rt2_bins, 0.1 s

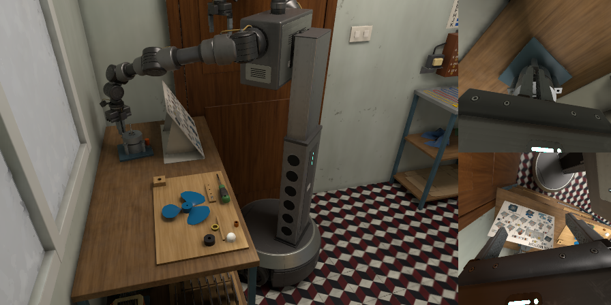R 311 45 534, -1 0 -100, -97 24 1, 110. L 651 430 101, 0 0 -100, -13 -99 0, 8. Base. Camera -556 1379 842, 45 -73 -52, -85 -52 -2

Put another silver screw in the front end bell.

0 128 128 128 128 128 128 0 128 129 127 128 128 128 255 128 128 128
